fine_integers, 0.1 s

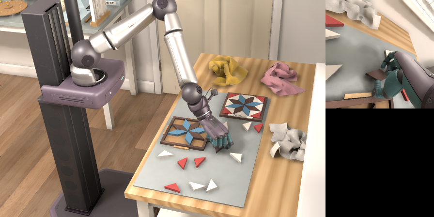R 598 -48 10, 0 0 -100, 92 -40 0, 22, tips 17 21 106, 17 72 107, 6 43 74, -10 40 66, -21 38 59. Base. Camera 891 -1338 1123, -30 76 -57, 94 32 -7
59831,-4846,1035,26290,17174,22,2189,1651,2104,10637,1666,7239,10736,647,4349,7374,-983,4031,6568,-2142,3848,5901,0,0,0

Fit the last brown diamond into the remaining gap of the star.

59819,-4837,836,26304,17152,42,2244,1676,2032,10644,1664,7244,10731,648,4379,7330,-985,4029,6581,-2116,3851,5905,-2,5,0
